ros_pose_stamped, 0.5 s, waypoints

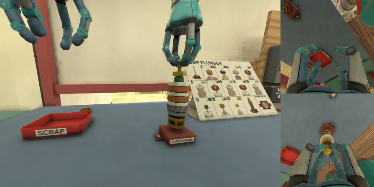R 449 -55 218, 0 0 -100, -98 -18 0, 14, tips 0 -14 122, 14 0 122, 0 14 122, -14 0 122. L 323 179 244, 0 0 -100, -94 -34 0, 49, tips 0 31 123, 31 0 123, 0 -31 123, -31 0 123. Base. Head 8 10. Camera 170 13 178, 98 14 -17, 14 -99 0
right_pose: {position: {x: 0.4487, y: -0.0546, z: 0.2177}, orientation: {x: -0.768, y: 0.640, z: -0.001, w: 0.001}}
right_gripper: {position: 0.0143}
right_thumb: {thumb_x: 0.0000, thumb_y: -0.0141, thumb_z: 0.1221}
right_index: {index_x: 0.0137, index_y: 0.0000, index_z: 0.1224}
right_middle: {middle_x: 0.0000, middle_y: 0.0136, middle_z: 0.1222}
right_ring: {ring_x: -0.0141, ring_y: 0.0000, ring_z: 0.1224}
left_pose: {position: {x: 0.3232, y: 0.1791, z: 0.2441}, orientation: {x: 0.819, y: -0.574, z: 0.000, w: 0.002}}
left_gripper: {position: 0.0492}
left_thumb: {thumb_x: 0.0000, thumb_y: 0.0313, thumb_z: 0.1231}
left_index: {index_x: 0.0313, index_y: 0.0000, index_z: 0.1228}
left_middle: {middle_x: 0.0000, middle_y: -0.0313, middle_z: 0.1228}
left_ring: {ring_x: -0.0313, ring_y: 0.0000, ring_z: 0.1228}
base: {forward: 0.0000, left: 0.0000, turn_left: 0.000}
head: {pan: 0.140, tilt: 0.167}

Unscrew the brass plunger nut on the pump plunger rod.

right_pose: {position: {x: 0.4500, y: -0.0619, z: 0.2439}, orientation: {x: -0.768, y: 0.640, z: 0.000, w: 0.000}}
right_gripper: {position: 0.0000}
right_thumb: {thumb_x: 0.0000, thumb_y: 0.0069, thumb_z: 0.1083}
right_index: {index_x: -0.0172, index_y: 0.0000, index_z: 0.0995}
right_middle: {middle_x: 0.0000, middle_y: -0.0169, middle_z: 0.0988}
right_ring: {ring_x: 0.0176, ring_y: 0.0000, ring_z: 0.0986}
left_pose: {position: {x: 0.3236, y: 0.1791, z: 0.2438}, orientation: {x: 0.819, y: -0.574, z: -0.001, w: 0.002}}
left_gripper: {position: 0.0494}
left_thumb: {thumb_x: 0.0000, thumb_y: 0.0320, thumb_z: 0.1230}
left_index: {index_x: 0.0309, index_y: 0.0000, index_z: 0.1228}
left_middle: {middle_x: 0.0000, middle_y: -0.0309, middle_z: 0.1228}
left_ring: {ring_x: -0.0309, ring_y: 0.0000, ring_z: 0.1228}
